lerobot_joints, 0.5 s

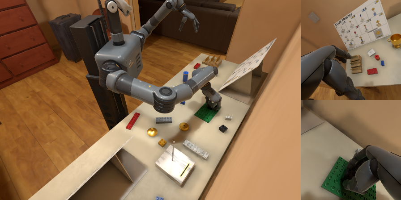R joints 80 35 -76 83 -131 85 -85, 609 -16 787, 2 1 -100, 88 -47 1, 28, tips 16 23 124, 25 67 125, 6 67 125, -14 42 57. L joints -20 73 62 130 89 -98 21, 383 453 1057, 0 0 -100, -100 0 0, 96, tips 17 13 122, 29 -106 123, 6 -107 125, -18 -107 121. Torso joints 519. Base. Camera 469 -741 1512, -24 67 -70, 96 28 -6
{"right_j1.pos": 79.5, "right_j2.pos": 35.3, "right_j3.pos": -75.7, "right_j4.pos": 83.3, "right_j5.pos": -131.4, "right_j6.pos": 85.4, "right_j7.pos": -84.7, "right_grip.pos": 29, "right_thumb_x.pos": 15.7, "right_thumb_y.pos": 22.8, "right_thumb_z.pos": 123.6, "right_index_x.pos": 25.3, "right_index_y.pos": 66.9, "right_index_z.pos": 125.0, "right_middle_x.pos": 5.6, "right_middle_y.pos": 67.3, "right_middle_z.pos": 124.5, "right_ring_x.pos": -13.5, "right_ring_y.pos": 42.4, "right_ring_z.pos": 57.0, "left_j1.pos": -19.6, "left_j2.pos": 72.6, "left_j3.pos": 61.5, "left_j4.pos": 129.7, "left_j5.pos": 89.3, "left_j6.pos": -98.0, "left_j7.pos": 21.0, "left_grip.pos": 100, "left_thumb_x.pos": 16.8, "left_thumb_y.pos": 12.6, "left_thumb_z.pos": 122.0, "left_index_x.pos": 29.1, "left_index_y.pos": -106.0, "left_index_z.pos": 123.5, "left_middle_x.pos": 5.6, "left_middle_y.pos": -106.9, "left_middle_z.pos": 124.6, "left_ring_x.pos": -18.0, "left_ring_y.pos": -107.0, "left_ring_z.pos": 121.0, "t1.pos": 518.7, "forward.pos": 0.0, "left.pos": 0.0, "turn_left.pos": 0.0}

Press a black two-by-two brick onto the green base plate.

{"right_j1.pos": 81.9, "right_j2.pos": 39.3, "right_j3.pos": -73.8, "right_j4.pos": 84.6, "right_j5.pos": -128.2, "right_j6.pos": 87.4, "right_j7.pos": -87.0, "right_grip.pos": 47, "right_thumb_x.pos": 16.7, "right_thumb_y.pos": 14.2, "right_thumb_z.pos": 123.6, "right_index_x.pos": 26.5, "right_index_y.pos": 77.2, "right_index_z.pos": 125.0, "right_middle_x.pos": 5.6, "right_middle_y.pos": 78.0, "right_middle_z.pos": 124.6, "right_ring_x.pos": -13.5, "right_ring_y.pos": 41.4, "right_ring_z.pos": 61.5, "left_j1.pos": -19.6, "left_j2.pos": 72.6, "left_j3.pos": 61.5, "left_j4.pos": 129.8, "left_j5.pos": 89.3, "left_j6.pos": -98.0, "left_j7.pos": 21.1, "left_grip.pos": 100, "left_thumb_x.pos": 16.8, "left_thumb_y.pos": 12.6, "left_thumb_z.pos": 122.0, "left_index_x.pos": 29.1, "left_index_y.pos": -106.0, "left_index_z.pos": 123.5, "left_middle_x.pos": 5.6, "left_middle_y.pos": -106.9, "left_middle_z.pos": 124.6, "left_ring_x.pos": -18.0, "left_ring_y.pos": -107.0, "left_ring_z.pos": 121.0, "t1.pos": 519.1, "forward.pos": 0.0, "left.pos": 0.0, "turn_left.pos": 0.0}
